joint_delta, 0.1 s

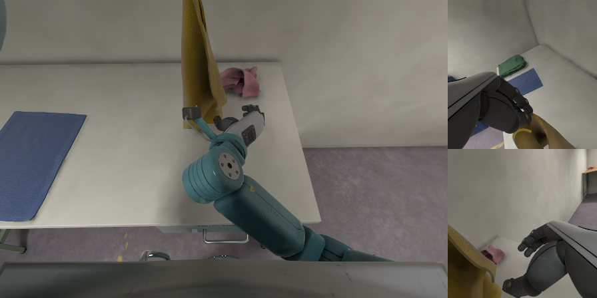R joints 19 -5 -56 118 -55 -102 121, 444 -20 1058, 79 30 -54, 36 -93 0, 55, tips 15 12 125, 21 82 125, 4 82 126. L joints 126 -17 -121 31 102 -114 133, 562 66 1293, 27 3 -96, 9 -100 0, 0, tips 14 -43 123, 22 -52 124, 3 -56 126. Torso joints 381. Base. Head 0 57. Camera 115 0 1424, 54 0 -84, 0 -100 0

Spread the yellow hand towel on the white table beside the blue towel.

R515488483475496479524501t500500500i500499500m500499500 L497501511499487499502500t506474486i497517491m502511494 B500500500
